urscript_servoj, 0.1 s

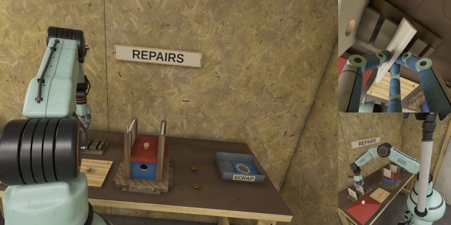R joints -20 51 71 -4 50 111, 572 210 108, 1 0 -100, 1 -100 0, 4, tips 0 -15 146, 4 5 146, -7 5 145. Torso joints 280. Base. Camera -339 -224 610, 93 -1 -37, 3 -100 9
servoj([-0.3407, 0.8952, 1.2372, -0.0627, 0.8761, 1.9422])
rq_move(248)
set_thumb([0.000, -0.015, 0.146])
set_index([0.004, 0.005, 0.146])
set_middle([-0.007, 0.005, 0.145])
set_torso([0.280])
set_base([0.000, 0.000, 0.0000])

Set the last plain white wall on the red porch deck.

servoj([-0.3417, 0.8739, 1.2416, -0.0623, 0.8926, 1.9421])
rq_move(255)
set_thumb([0.000, 0.001, 0.138])
set_index([-0.012, -0.008, 0.133])
set_middle([0.008, -0.004, 0.133])
